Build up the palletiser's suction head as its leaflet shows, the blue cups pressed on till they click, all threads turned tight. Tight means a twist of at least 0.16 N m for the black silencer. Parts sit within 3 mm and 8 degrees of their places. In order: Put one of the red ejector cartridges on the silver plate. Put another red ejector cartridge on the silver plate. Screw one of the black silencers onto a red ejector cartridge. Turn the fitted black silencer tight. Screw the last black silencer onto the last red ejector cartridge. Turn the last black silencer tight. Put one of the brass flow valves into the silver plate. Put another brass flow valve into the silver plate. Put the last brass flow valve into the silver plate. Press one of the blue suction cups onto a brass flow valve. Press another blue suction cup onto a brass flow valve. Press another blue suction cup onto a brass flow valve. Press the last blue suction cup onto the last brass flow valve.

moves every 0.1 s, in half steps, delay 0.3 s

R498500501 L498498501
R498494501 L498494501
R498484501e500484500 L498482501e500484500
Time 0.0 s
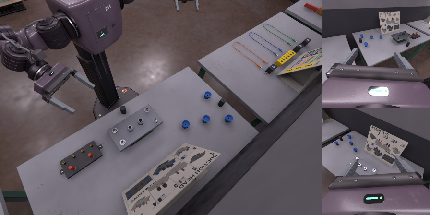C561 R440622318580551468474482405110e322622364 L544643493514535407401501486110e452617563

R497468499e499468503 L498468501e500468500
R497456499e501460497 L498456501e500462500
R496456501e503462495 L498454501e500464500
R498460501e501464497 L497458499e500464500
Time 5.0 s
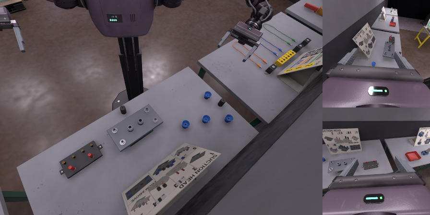C561 R379597341530551419412482456110e334597459 L578618380440535428423501564110e569592495

R497582446503502497500
R501588445503502497500
R506590446505502496460e481494449
R510590446505502496460e482496438
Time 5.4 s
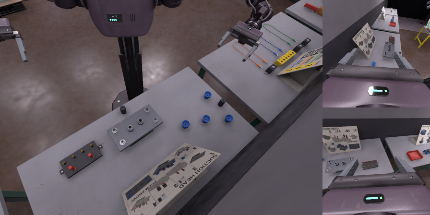C561 R378606335531552420412483455110e333595457 L578618380440535428423501564110e569592495

R514588447504500499464e483496434
R517588448504502499500e485500429
R521588449503502497500
R525588448503502497500
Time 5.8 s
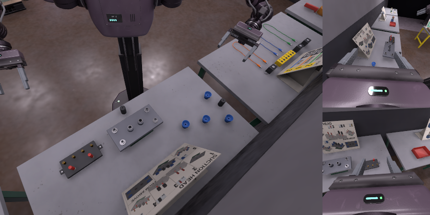C561 R380626322531554422411487456055e329593446 L578618380440535428423501564110e569592495

R526586450503502497500
R526586450503502497500
R528586449506500498500
R528586449506500498500
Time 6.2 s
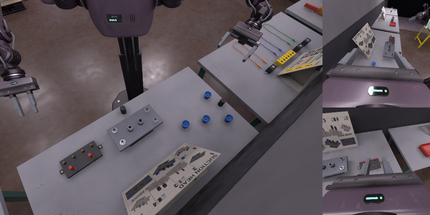C561 R385646310531556424411490456034e327593428 L578618380440535428423501564110e569592495

R528586449503502497500
R526586450503502497500
R526586450503502497500
R524588452503502497500e542538421
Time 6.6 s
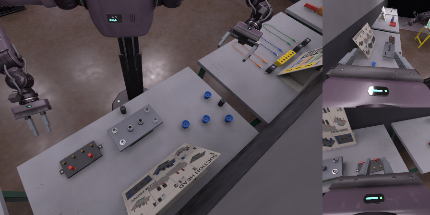C561 R391666298532559426410494456034e329597409 L578618380440535428423501564110e568592495

R524590457503502497500e547540426
R521588462504500499500e549542436
R516586472506500498500e548544447
R511566482
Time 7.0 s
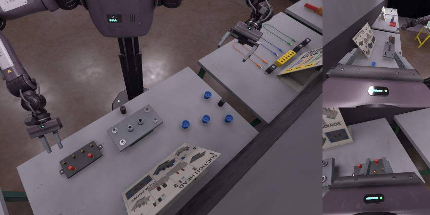C561 R396686287533561428410497457034e337605392 L578618380440535428423501564110e568592495

R504544492
R500520500
R499504503
hold
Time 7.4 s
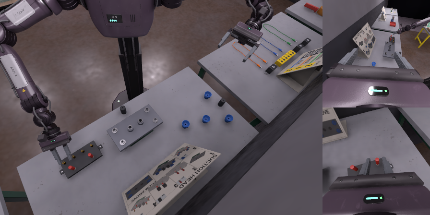C561 R400704280533563430410500457034e347614381 L578618380440535428423501564110e568592495

hold
hold
hold
R499498503
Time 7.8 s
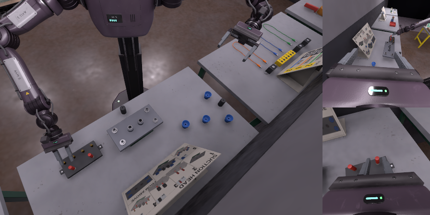C561 R401707280533562429410500457034e348615380 L578618380440535428423501564110e568592495

R497496503
hold
hold
hold
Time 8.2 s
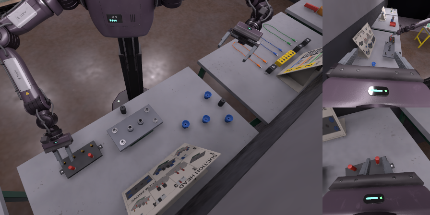C561 R401707280533563429410500457034e348615380 L578618380440535428423501564110e568592495

R502516493
R505532484
R508540480
R508536479499502498466
R507530483
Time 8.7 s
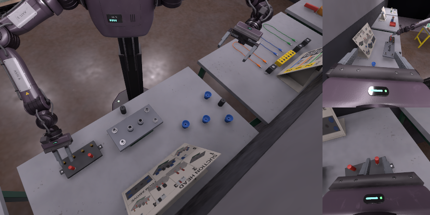C561 R401708279533563429410500457034e349616379 L578618380440535428423501564110e568592495

R505518488500500500500
R501508496
hold
R499498503
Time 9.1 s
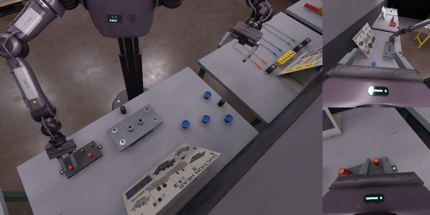C561 R403716274533562429409500458034e356622375 L578618380440535428423501564110e568592495

hold
hold
hold
hold
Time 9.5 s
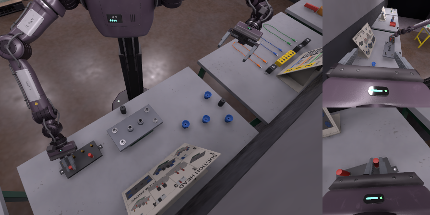C561 R403718273533563429409500458014e357623375 L578618380440535428423501564110e568592495

R498480501
R501460504
R513444513
R529432524500498500500
R548434539500494500500
R565446551500492500500
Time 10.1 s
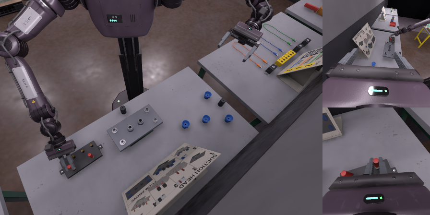C561 R404712274533563429409500458014e355621375 L578618380440535428423501564110e568592495

R575458558500492500500e490480503
R580466560500494500500
R581472562502494499500
R581474562502492499500
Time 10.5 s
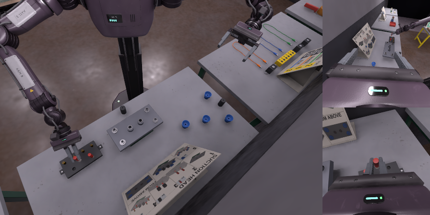C561 R416699283536562431411500454014e349614379 L578618380440535428423501564110e568592495

R580474560499492498500
R581476562499494498500
R582476564500494500500
R581476562500492500500e524506477
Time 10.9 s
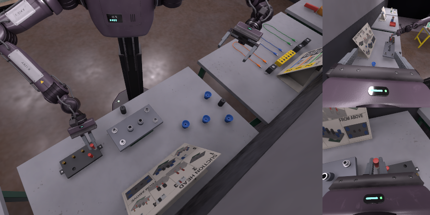C561 R434693296539563433414500449014e348612379 L578618380440535428423501564110e568592495

R581478562500492500500e529506474
R579480563500494500500e533510472
R579486561499494498500
R571494557499494498500
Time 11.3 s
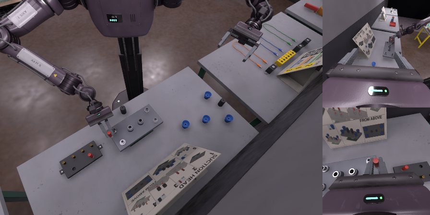C561 R452688310543563435417500445014e352613375 L578618380440535428423501564110e568592495

R548508539
R523516520500498500500
R507514508
hold
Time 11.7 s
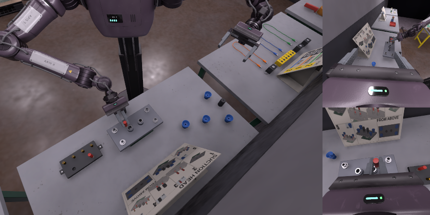C561 R469686323546562437419501441014e359617370 L578618380440535428423501564110e568592495

hold
hold
hold
hold
